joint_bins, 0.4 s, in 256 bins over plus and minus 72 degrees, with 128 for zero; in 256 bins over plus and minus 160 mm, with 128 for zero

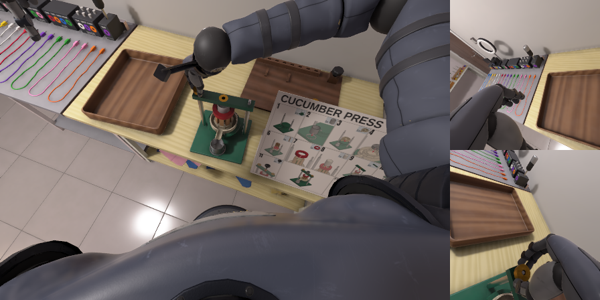R joints 95 27 -105 113 51 -68 83, 509 -14 212, 0 0 -100, 97 26 0, 21, tips 16 29 124, 23 64 125, 6 65 124, -10 43 56, -22 42 51. L joints 97 54 -69 107 67 -99 61, 551 269 429, 0 0 -100, -97 -26 0, 96, tips 15 12 123, 21 -106 124, 4 -106 125, -13 -107 122, -28 -104 102. Torso joints 758. Base. Head -12 66. Camera 108 -13 646, 40 -8 -91, -21 -98 0

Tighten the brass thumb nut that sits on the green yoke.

120 104 136 107 140 75 194 15 128 128 128 128 127 128 128 128 128 128 128 128 128 128 128 128 129 126 129 128 130 129 255 128 128 128 128 128 128 128 128 128 128 128 128 128 128 128 134 128 128 128 128 128
